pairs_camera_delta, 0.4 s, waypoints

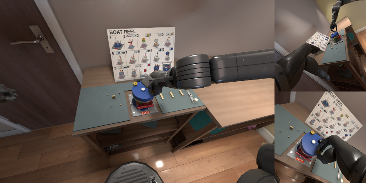R 73 1 442, -7 62 78, -26 -77 59, 9, tips 12 35 123, 24 59 125, 6 59 125, -10 43 56, -22 42 51. L -416 59 291, 36 34 87, -70 71 1, 96, tips 15 12 123, 21 -106 124, 4 -106 125, -13 -107 122, -28 -104 102. Base. Head -13 40. Camera 461, 4 -65 -76

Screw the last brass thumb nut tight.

R: position x=-2 y=-1 z=+0 rotation rx=-1.7 ry=+21.5 rz=+26.1 grip=-9 thumb thumb_x=+8 thumb_y=+19 thumb_z=-7 index index_x=-3 index_y=-12 index_z=-5 middle middle_x=+0 middle_y=-11 middle_z=-5 ring ring_x=+0 ring_y=+0 ring_z=+0 little little_x=+0 little_y=+0 little_z=+0 | L: position x=-1 y=+0 z=+0 | base forward=+0 left=+0 turn_left=+0.0 | head pan=-0.2 tilt=+0.0
